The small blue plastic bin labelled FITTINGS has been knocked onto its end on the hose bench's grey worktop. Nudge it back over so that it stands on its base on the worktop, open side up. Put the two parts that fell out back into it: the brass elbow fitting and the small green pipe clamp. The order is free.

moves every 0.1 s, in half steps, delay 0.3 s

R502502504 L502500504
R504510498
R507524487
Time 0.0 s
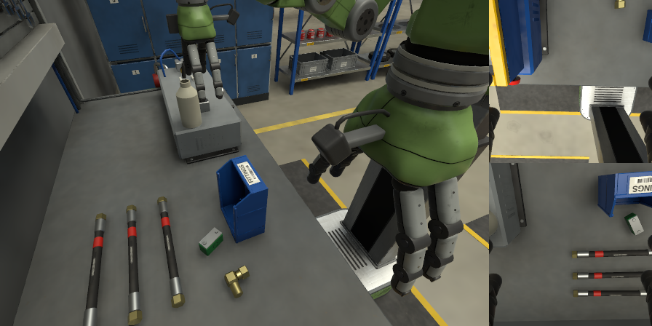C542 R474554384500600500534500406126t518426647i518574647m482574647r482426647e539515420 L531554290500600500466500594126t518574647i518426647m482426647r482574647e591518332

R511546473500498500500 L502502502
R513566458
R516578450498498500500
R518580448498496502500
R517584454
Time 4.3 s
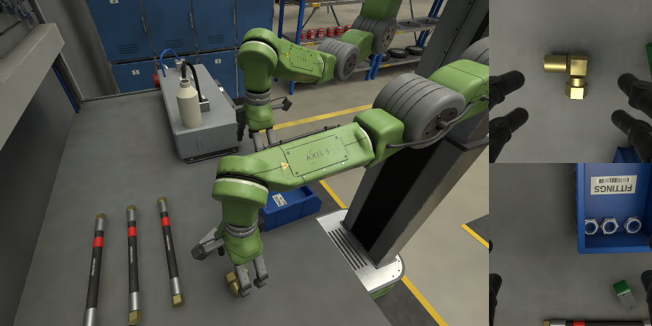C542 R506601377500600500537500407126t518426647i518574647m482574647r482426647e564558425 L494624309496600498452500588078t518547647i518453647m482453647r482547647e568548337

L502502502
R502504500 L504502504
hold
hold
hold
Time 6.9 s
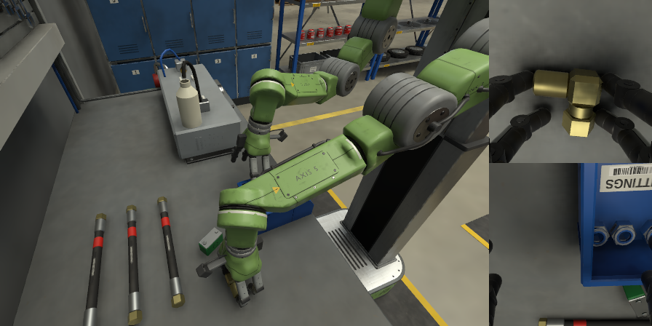C542 R501617376483598493538500407126t518426647i518574647m482574647r482426647e569571429 L494640308495600498452500588054t518532647i518463647m482475647r482530647e563546334

R474436586505500489500 Lm500505500
R472438588507500489500 Lm500505500
R472440588507500489500e470432522 Lm500505500
R474442584505500489500e475420523 Lm500505500e496498498
R480452567503500492500e480428518 Lm500505500
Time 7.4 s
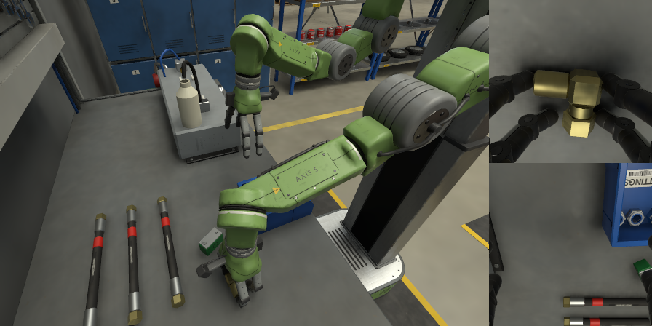C542 R496597388491599496538499407126t518426647i518574647m482574647r482426647e563559431 L494640308495600498452500588054t518533647i518463647m482481647r482531647e563547334

R486466550504500496500e483448512 Lm500505500
R493482527504500498500 Lt500496499i500505499m500504498r500495499
Lt500492498i500510499m500508496r500490498
Lt500489497i500515497m500512493r500484496
Li500514498
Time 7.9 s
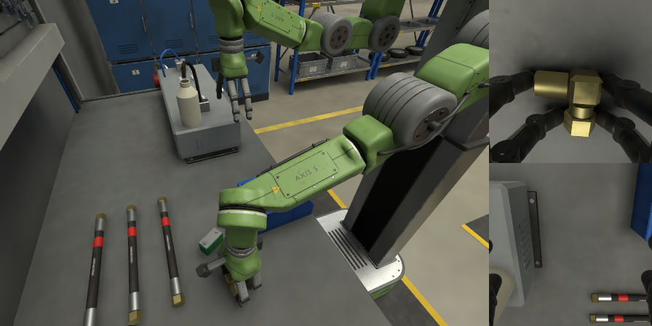C542 R489582409499600499538499407126t518426647i518574647m482574647r482426647e559543437 L494640308495600498452500588054t518533647i518463647m482488647r482531647e563546334

Lt500491498m500511495r500487497
Lr500489497
Lm500509497
R504500500
hold
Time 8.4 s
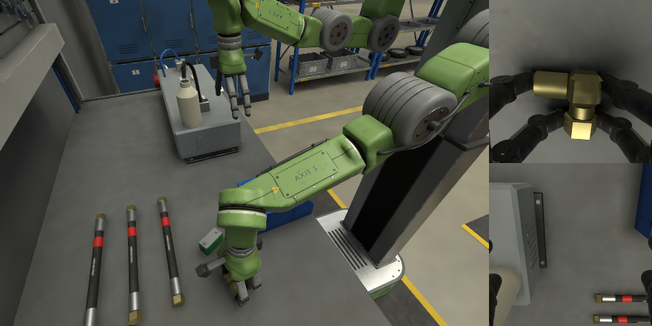C542 R489581411500600500538500407126t518426647i518574647m482574647r482426647e558541437 L493640308495600498452500588049t518530646i518465646m482491645r482527646e563546334

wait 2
L504478502
L504456504500502500500
L506436501500512500500
L506426501500524500500
L504426502500532500500
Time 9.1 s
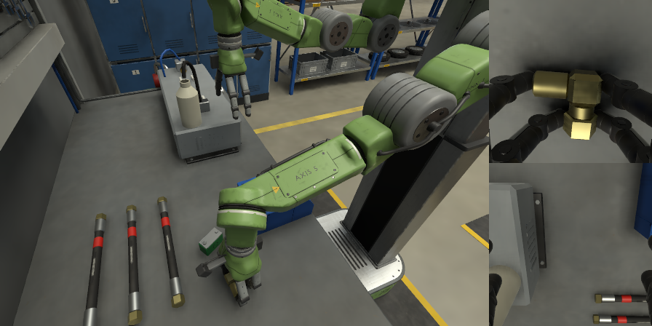C542 R489581410500600500538500407126t518426647i518574647m482574647r482426647e559541437 L493639308495600498452500588049t518530646i518464646m482491645r482527646e564548335

L502432504502536498500
L505436511502538498500
L509438521500538498500
L519454538500538498500
L524466552502538498500i500515497m500508497r500490498
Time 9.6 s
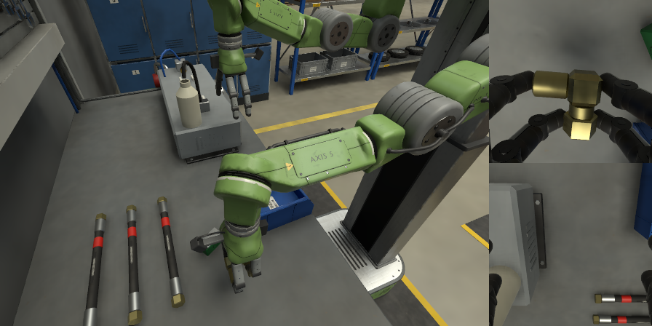C542 R489581410500600500538500407126t518426647i518574647m482574647r482426647e559541437 L494621309495600499472500596049t518530646i518464646m482491645r482527646e570551337

L529484559502536498500
L528492563500536498500
L528498563500538498500
L528498563500538498500
L528498563502538498500
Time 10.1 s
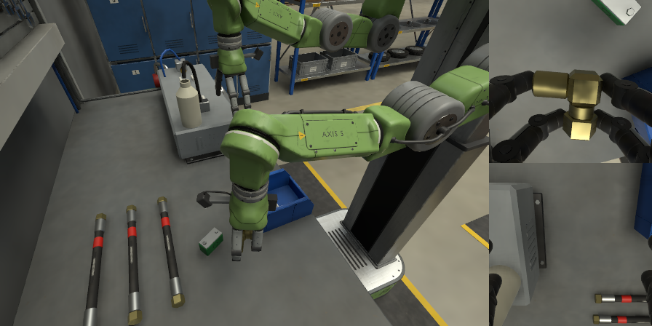C542 R489581410500600500538500407126t518426647i518574647m482574647r482426647e559541437 L499610319496600501506500600049t518530646i518465646m482491645r482526646e575554342

L527498561502538498500
L530498563500538498500
L530498563500536498500
L530498563500536498500
L527498561500538498500m500507497
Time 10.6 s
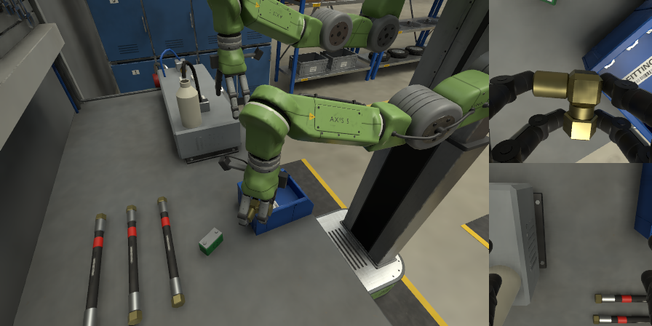C542 R489581410500600500538500407126t518426647i518574647m482574647r482426647e558541437 L506609335497600501540500592049t518530646i518465646m482491645r482526646e583559350

L527502561500538498500
L527506561500536498500
L527510561500536498500
L529514559500536498500
L529516557500536498500
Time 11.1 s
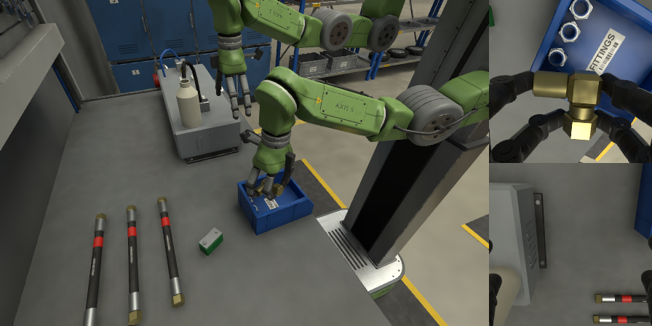C542 R489581410500600500538500407126t518426647i518574647m482574647r482426647e558541437 L513609350498600500566501575049t518530646i518465646m482491645r482526646e590562357

L527518555500534498500
L521514546502528500500
L516512532502520500500
L508506515
L504504504
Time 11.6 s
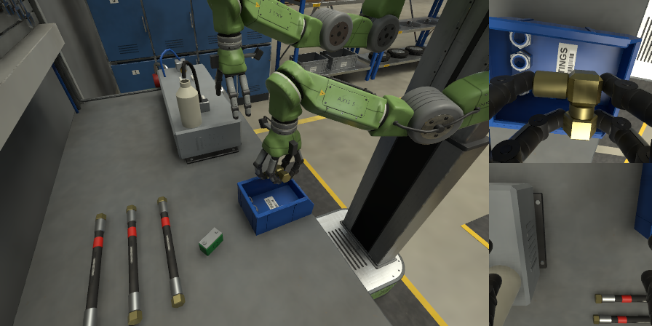C542 R489581410500600500538500407126t518426647i518574647m482574647r482426647e558541437 L520612366500600500587500549049t518530646i518465646m482491645r482526646e597566363

hold
hold
L502500500500502500500
hold
L502508500
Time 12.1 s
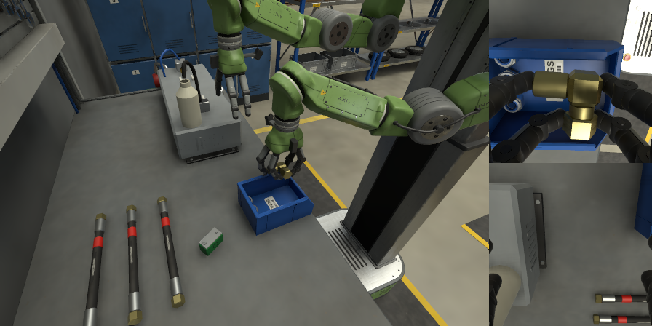C542 R489581410500600500538500407126t518426647i518574647m482574647r482426647e558541437 L522614371500600500592500539049t518530646i518465646m482491645r482526646e598567364

L502524500
L502548500
L502570500
L504578500
L504572500
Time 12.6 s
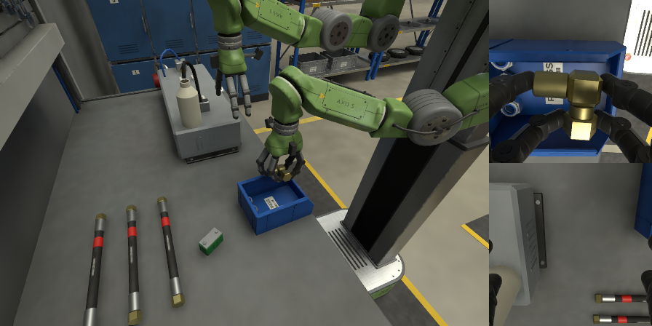C542 R489581411500600500538500407126t518426647i518574647m482574647r482426647e558541437 L523617371500600500593500538049t518530646i518465646m482491645r482526646e598568364

L502556500
L502542500
L502526500
hold
L502502500
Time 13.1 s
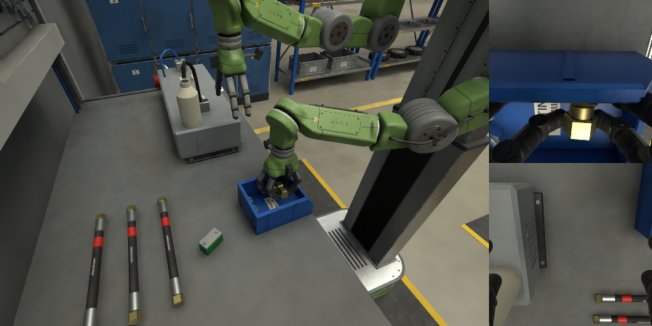C542 R489581410500600500538500407126t518426647i518574647m482574647r482426647e558541437 L523635371501600500593499538049t518530646i518465646m482491645r482526646e599573364

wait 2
Lt500496499i500508499m500503499r500495499
Lt500499500i500501500m500501500r500499500
L502498502t500501500i500499500m500499500r500501500
L502492500t500502500i500498500m500498500r500502500
L502476500t500502500i500498500m500498500r500502500
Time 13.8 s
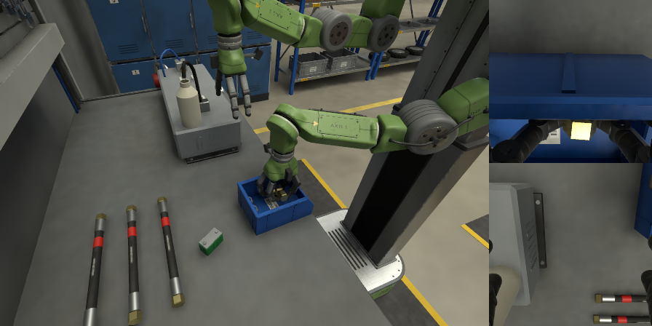C542 R489581410500600500538500407126t518426647i518574647m482574647r482426647e558541437 L522638371500600500593500538050t518530646i518464646m482491646r482527646e600574363

L502458500t500503500i500498500m500497500r500502500
L502432500t500508500i500492500m500486500r500509500
L504410500i500493500m500477499r500511500
L502406500498512500500t500504500i500496500m500474500r500509500
L500410498496524498500i500501500m500483500r500503500
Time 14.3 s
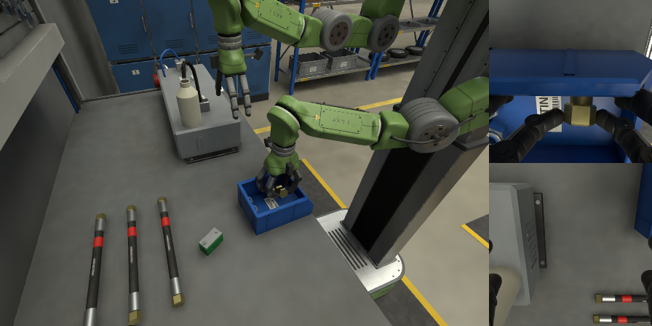C542 R489581410500600500538500407126t518426647i518574647m482574647r482426647e558541437 L522631371500600500593500538056t518533646i518461647m482486646r482531647e600573363

L489422489496532498500i500503500m500492500
L471434475496534500500i500504500
L453460459494536503500i500504500
Re498496498 L442484450494536503500e442492487
L437496445496536502500i500502500
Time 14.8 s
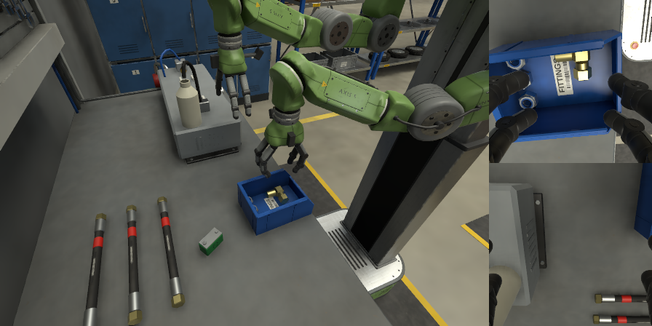C542 R489581411500600500538500407126t518426647i518574647m482574647r482426647e558541437 L521609370499600498597502524066t518539646i518457647m482462646r482539647e597565364

L435496443496534504500
L435494443495534507500
L437498445495536507500
L437498445497536506500
L435498443497536506500
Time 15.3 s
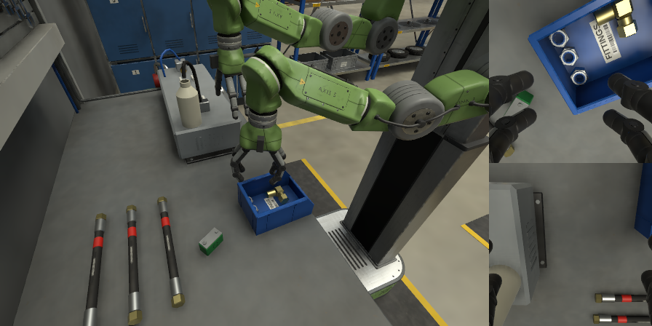C542 R489581410500600500538500407126t518426647i518574647m482574647r482426647e558541437 L504603356495600496599504488062t518539646i518461647m482461646r482539647e583561360

L435498443497536506500
L437500445497536508500
L439510447497536508500
L448522454497534508500
L468532469499528506500
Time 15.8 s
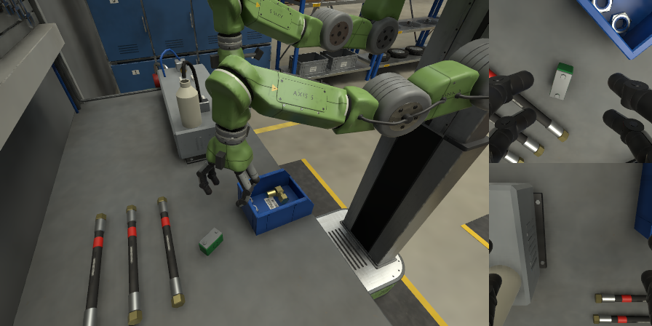C542 R489581411500600500538500407126t518426647i518574647m482574647r482426647e559541437 L487603343491599495591507459062t518539646i518461647m482461646r482539647e569554354

L488536487499518506500
L500524498498510504500
hold
hold
hold
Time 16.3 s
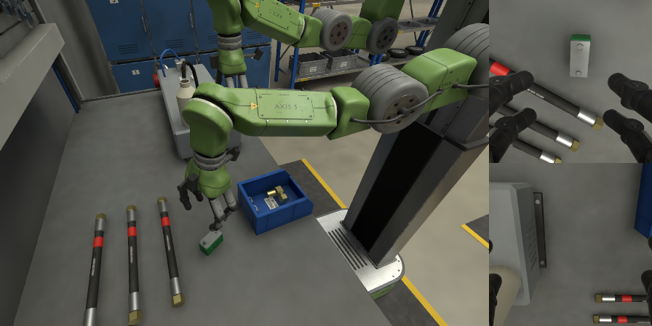C542 R489581410500600500538500407126t518426647i518574647m482574647r482426647e559541437 L476609333485599498576510436062t518539646i518461647m482461646r482539647e562548348

R502502500 L502504500
R502512500 L502512500
R502528500e496526498 L502526500e498522500
R504544502e496544498 L504542502e498542500
R504550502e496548498 L504550502e498546500
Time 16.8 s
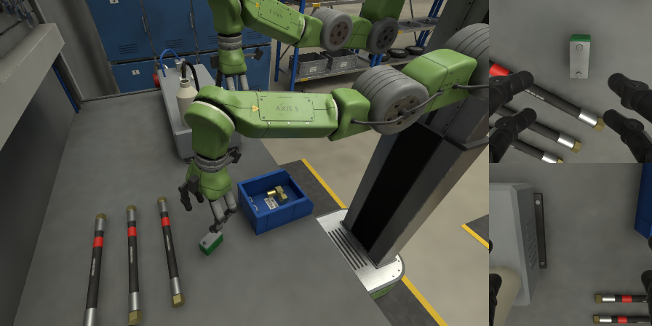C542 R489581410500600500538500407126t518426647i518574647m482574647r482426647e559541437 L475610333484599497575510435062t518539646i518461647m482461646r482539647e562549348

R502544500e496542498 L500544500e498538498
R502534500e494532499 L502534500e496532498
R502518500 L504516500
hold
L504500502
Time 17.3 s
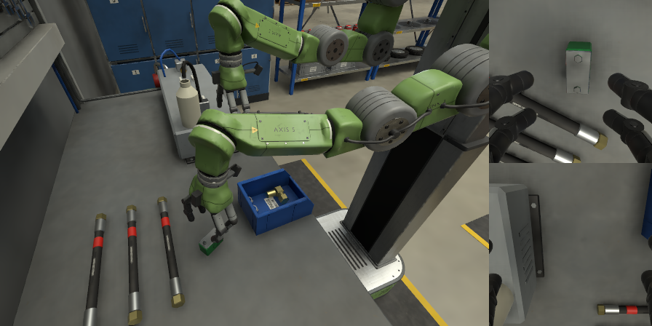C542 R489592411500600500538500407126t518426647i518574647m482574647r482426647e559552437 L475621333484599497575510435062t518539646i518461647m482461646r482539647e562559348

hold
hold
L502518498500500498500t500498500i500502500m500502500r500498500
L500536496502498496500t500495500i500505500m500505500r500495500
L500550496502498496500
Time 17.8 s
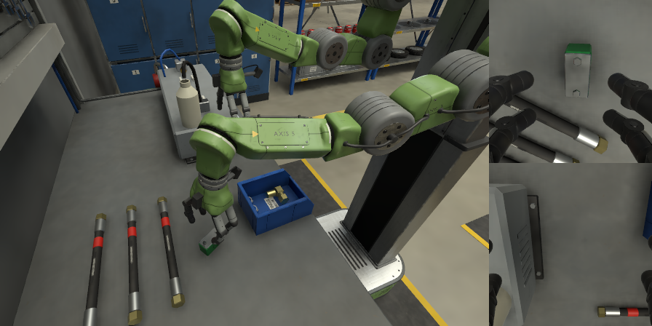C542 R489593410500600500538500407126t518426647i518574647m482574647r482426647e559554437 L476622333484599497575510435062t518539646i518461647m482461646r482539647e562561348

L500556498t500495500i500505500m500505500r500495500
L504552500500500498500t500495500i500505500m500505500r500495500
R504500502 L504540500t500495500i500505500m500505500r500495500
L504520500t500495500i500505500m500504500r500495500
Lt500495500i500505500m500505500r500495500
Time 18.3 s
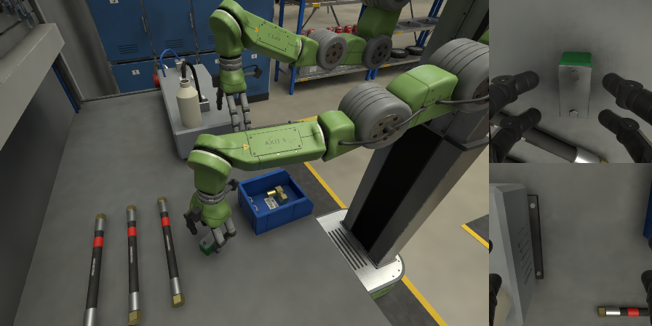C542 R489593410500600500538500407126t518426647i518574647m482574647r482426647e558554437 L475632332487599498576508436053t518534646i518465647m482465646r482534647e558556347

L504500502t500495500i500505500m500504500r500495500
Lt500495500i500505500m500504500r500495500
L506500501t500496500i500505500m500504500r500495500
Lt500495500i500505500m500504500r500495500e502506500
Lt500495500i500505500m500504500r500495500
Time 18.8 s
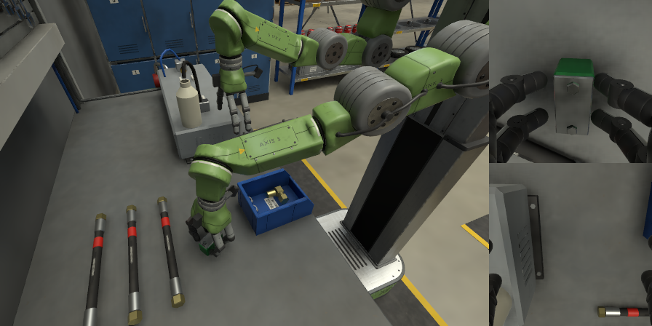C542 R489593411500600500538500407126t518426647i518574647m482574647r482426647e559554437 L475637332488599498576508436038t518526646i518472647m482472646r482527647e554548346

Lt500496500i500505500m500504500r500495500
Lt500501500i500501500m500504500r500495500
Lt500499499i500503499m500501500r500498499
L504490502t500495499i500508498m500505499r500493498e506512501
L504470502t500491497i500513496m500510497r500489496e514532502
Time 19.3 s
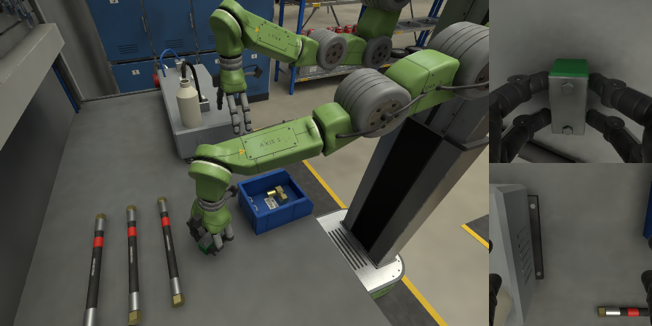C542 R489593411500600500538500407126t518426647i518574647m482574647r482426647e559554437 L475637332488599498576508436027t518521647i518477647m482477646r482521647e555549346

L506448501500494500500t500489497i500515495m500513496r500486495
L508430501500484498500
L506422501502474498500
L504420502502466496500t500491497
L515426506502464496500i500515495
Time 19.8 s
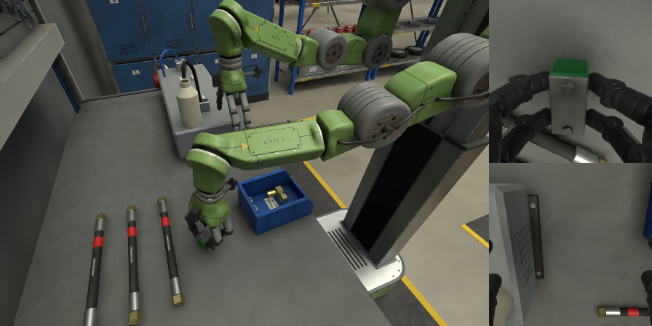C542 R489593411500600500538500407126t518426647i518574647m482574647r482426647e559554437 L475631332488599498577508437026t518520646i518478647m482478646r482520647e558556347

L528434515502464496500
L545454525504464496500
L560472531504462496500
L568490534503462494500
L569498536503464494500
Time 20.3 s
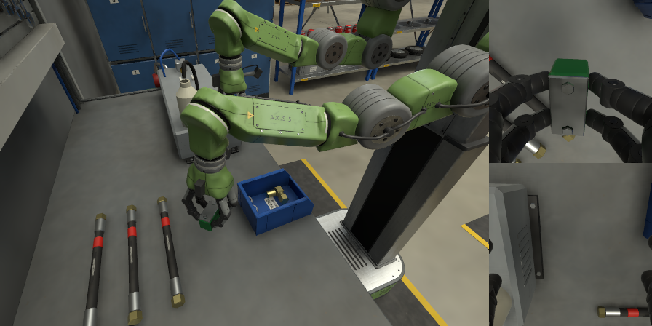C542 R489593411500600500538500407126t518426647i518574647m482574647r482426647e559554437 L479610334491600496593507465025t518519646i518478647m482478646r482520646e560558349

L569502536503464494500
L569506536504464496500
L569508538504464496500
L569510538504464496500
L567516536505464495500
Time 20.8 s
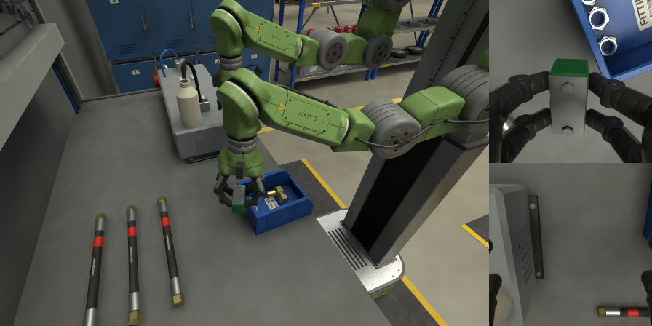C542 R489593411500600500538500407126t518426647i518574647m482574647r482426647e559554437 L496608343495600496600504498025t518519646i518478647m482478646r482520646e571568353

L564522535505464495500
L556524530504468496500
L543522521504474496500
L526516515504484498500
L513508507502494498500
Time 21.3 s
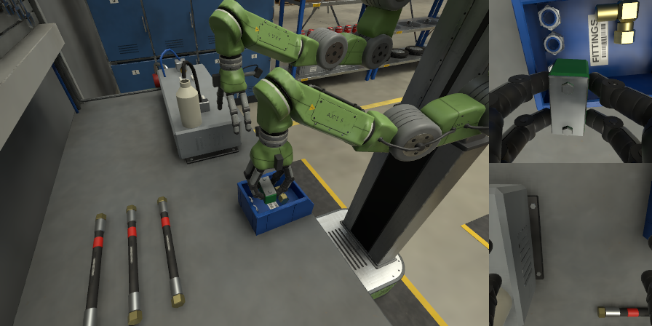C542 R489593411500600500538500407126t518426647i518574647m482574647r482426647e558554437 L513611353498600498596502529025t518519646i518478647m482478646r482520646e586574358

hold
hold
hold
L502516500
L502534500e502510500
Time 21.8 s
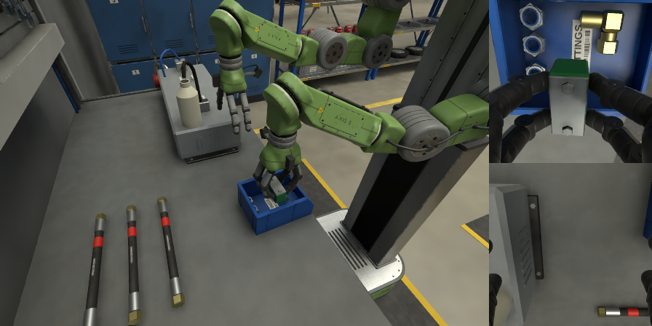C542 R489593411500600500538500407126t518426647i518574647m482574647r482426647e558554437 L518614355500600500592500539025t518519646i518478647m482478646r482520646e592575359

L502556500e510516501
L502570500
L502570500
L502558500
L502544502
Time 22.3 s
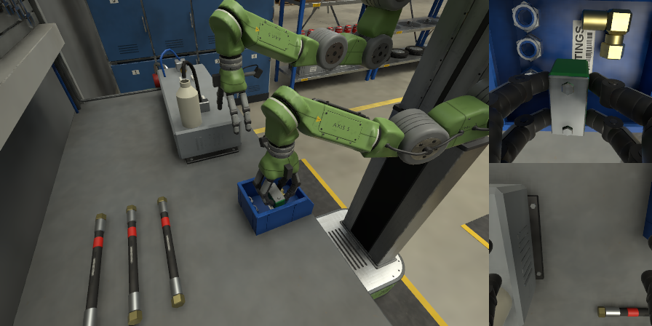C542 R489593411500600500538500407126t518426647i518574647m482574647r482426647e558554437 L518622355500600500592500539025t518519646i518478647m482478646r482520646e593577359

L502532502
L504518502
L504506500
hold
hold
